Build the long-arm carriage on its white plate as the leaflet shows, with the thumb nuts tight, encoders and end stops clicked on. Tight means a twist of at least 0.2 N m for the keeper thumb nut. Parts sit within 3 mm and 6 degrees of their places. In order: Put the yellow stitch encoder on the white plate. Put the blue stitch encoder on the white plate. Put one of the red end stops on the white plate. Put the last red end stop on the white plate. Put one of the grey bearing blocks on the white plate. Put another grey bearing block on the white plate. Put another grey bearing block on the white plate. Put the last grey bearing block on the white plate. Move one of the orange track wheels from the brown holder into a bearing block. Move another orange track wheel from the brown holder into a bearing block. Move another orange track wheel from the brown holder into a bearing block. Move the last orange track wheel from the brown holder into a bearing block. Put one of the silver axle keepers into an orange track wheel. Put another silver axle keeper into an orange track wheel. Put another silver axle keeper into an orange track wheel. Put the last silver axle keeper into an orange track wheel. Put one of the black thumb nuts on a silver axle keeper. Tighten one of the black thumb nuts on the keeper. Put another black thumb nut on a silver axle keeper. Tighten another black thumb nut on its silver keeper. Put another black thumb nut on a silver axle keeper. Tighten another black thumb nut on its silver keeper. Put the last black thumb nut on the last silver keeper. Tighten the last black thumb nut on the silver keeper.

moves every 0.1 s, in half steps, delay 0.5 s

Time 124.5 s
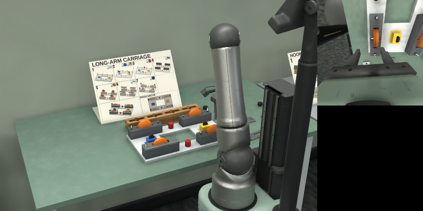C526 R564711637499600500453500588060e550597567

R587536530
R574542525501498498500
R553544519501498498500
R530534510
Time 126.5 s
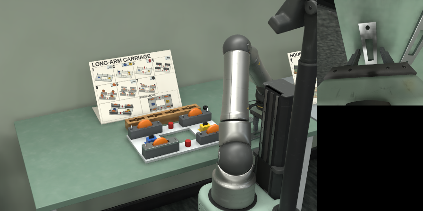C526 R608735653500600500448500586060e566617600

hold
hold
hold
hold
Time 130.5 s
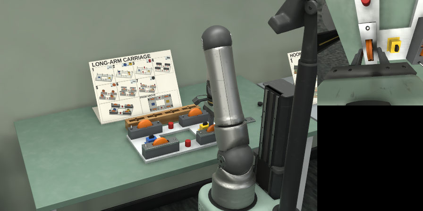C526 R554722639500600500460500591056e544601574

R561472537500506500500
R579492551500506500504
R586500554500506500500
R584502553500508500500
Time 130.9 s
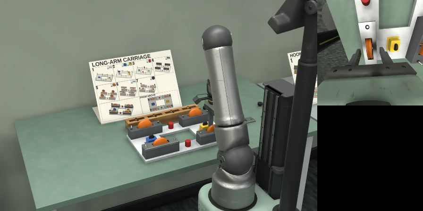C526 R555719639500600500460500592056e544601573

R584506555500508500500
R583508552500506500500
R584510553500506500500e537536553
R584510553503508499500e541538553
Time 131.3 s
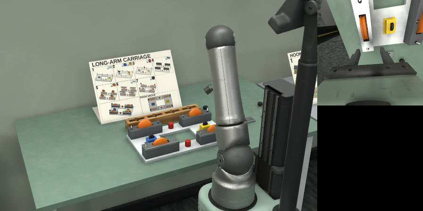C526 R569714648500600500464500593060e547601576

R584510553503508499500e540542552
R583512552500508500500e543548554
R583516552500506500500
R583516552501506498500
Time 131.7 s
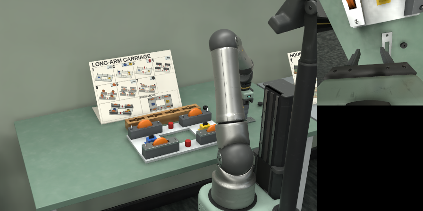C526 R587715660500600499469501595060e552609590

R583518552503508499500
R583520552502508501500
R581522551500506500500
R572526546500506500500
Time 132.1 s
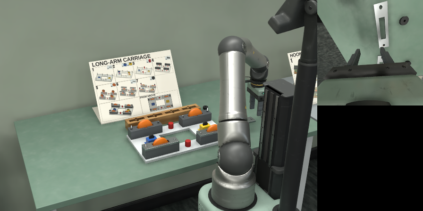C526 R606718672500600499475500597060e562619602

R559530536503506499500
R538522524503504499500
R515510510
hold
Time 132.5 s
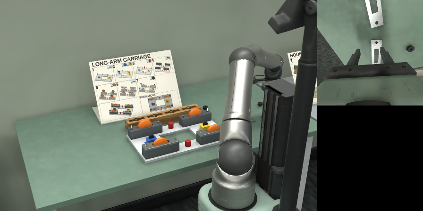C526 R625722684500600500480500598060e574633613

hold
hold
R500520500
R500540500
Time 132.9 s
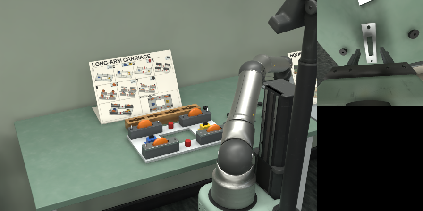C526 R636727691500600500483500599060e585648619

R498540499
R500526500
R500514500
R500508500
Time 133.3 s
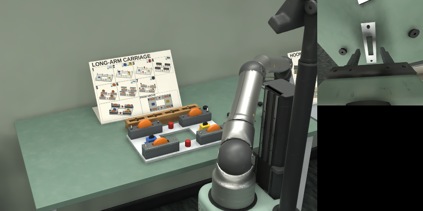C526 R636727691500600500483500599060e585649619

hold
hold
R500500500500500500460
R500500500500500500460
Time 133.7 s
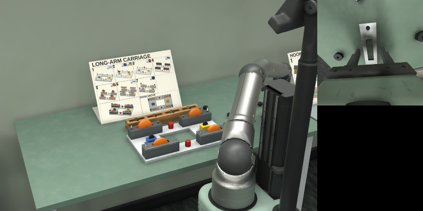C526 R636735691500600500483500599060e585652620

R500500500500500500460
R500500500500500500490
R500500500500500500490
R502500501500500500490
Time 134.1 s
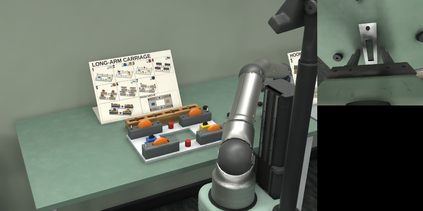C526 R636735691500600500483500599060e585652620

hold
hold
hold
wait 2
R482472497500498500500
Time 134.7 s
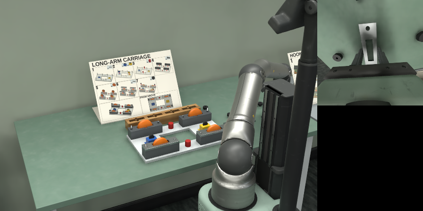C526 R636735691500600500483500599041e585652620

R462444493
R435440491500496500500
R416456490500492500500
R406464488498492499500
R406466488498494499500
R404472488499494502500
R402474487499492502500
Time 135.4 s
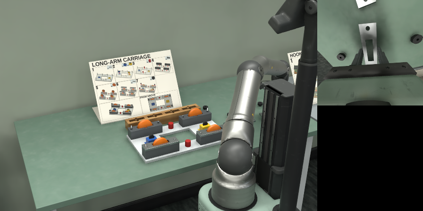C526 R632729690500600501482499598041e582647619

R402476487500492500500
R401478489500494500500
R402480487500494500500
R402482487498492499500
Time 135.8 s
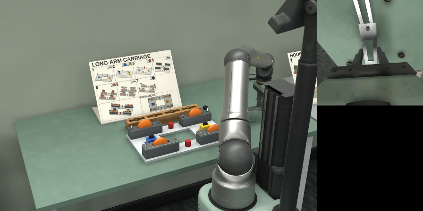C526 R612721688501600500477500597041e568633614

R402484487499492502500
R402486487499494502500
R402486487500494500500e465482473
R399490488500492500500
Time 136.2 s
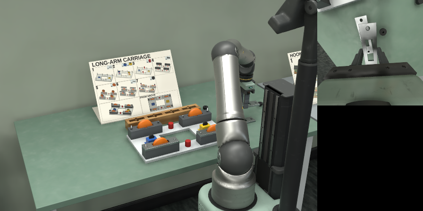C526 R590716685500600501472499596041e555624607

R401494489500492500500
R404498488500494500500
R416504488499494502500
R436512492
